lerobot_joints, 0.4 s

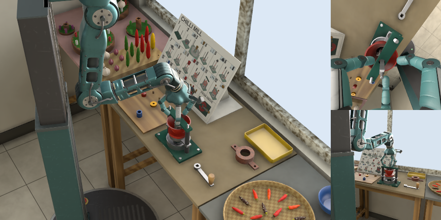R joints -2 -17 124 12 -72 159, 329 26 158, -4 -3 -100, -92 -38 5, 56, tips 0 -36 142, 31 18 142, -31 18 142. Torso joints 789. Base. Camera 38 -1448 1590, 12 72 -68, 99 -17 0
{"j1.pos": -2.0, "j2.pos": -17.0, "j3.pos": 124.5, "j4.pos": 12.1, "j5.pos": -72.4, "j6.pos": 159.0, "grip.pos": 38, "thumb_x.pos": 0.0, "thumb_y.pos": -36.5, "thumb_z.pos": 141.8, "index_x.pos": 31.4, "index_y.pos": 18.1, "index_z.pos": 141.9, "middle_x.pos": -31.0, "middle_y.pos": 17.9, "middle_z.pos": 141.7, "t1.pos": 789.0, "forward.pos": 0.0, "left.pos": 0.0, "turn_left.pos": 0.0}

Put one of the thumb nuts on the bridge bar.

{"j1.pos": -2.0, "j2.pos": -16.7, "j3.pos": 125.8, "j4.pos": 12.0, "j5.pos": -74.1, "j6.pos": 159.4, "grip.pos": 39, "thumb_x.pos": 0.0, "thumb_y.pos": -39.5, "thumb_z.pos": 143.8, "index_x.pos": 33.9, "index_y.pos": 19.9, "index_z.pos": 143.9, "middle_x.pos": -34.1, "middle_y.pos": 19.6, "middle_z.pos": 143.7, "t1.pos": 789.0, "forward.pos": 0.0, "left.pos": 0.0, "turn_left.pos": 0.0}
